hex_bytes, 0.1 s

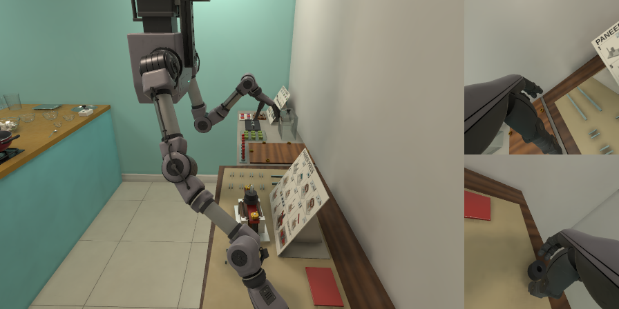R 115 753 521, 1 100 0, 69 0 -72, 53, tips 15 13 124, 24 81 125, 5 81 125, -11 40 66, -27 37 60. L 186 452 1463, 0 100 0, -100 0 5, 96, tips 15 12 123, 26 -105 124, 5 -106 125, -16 -106 122, -40 -102 103. Base. Camera 788, 0 41 91, 100 0 0

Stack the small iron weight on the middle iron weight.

8087FE80A800800800719800800800800800800800800800800800800800800800800800800800800800000800800800800800800800800800800800800800800800800800800
